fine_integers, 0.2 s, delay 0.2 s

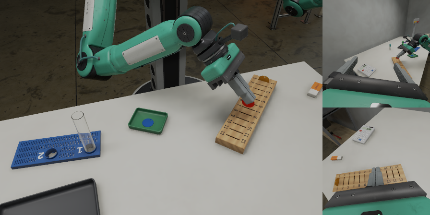R 651 -89 86, 58 44 -68, 60 -80 0, 0. L 608 261 241, 62 -78 -10, -77 -58 -27, 110. Camera 998 -418 485, -68 22 -69, 35 94 -4
65125,-8875,8577,-25273,-8476,-11023,44,60832,26082,24150,17242,-11442,17847,11000

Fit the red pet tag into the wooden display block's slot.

67082,-11531,6653,-25268,-8457,-11064,42,60830,26115,24140,17236,-11452,17857,11000
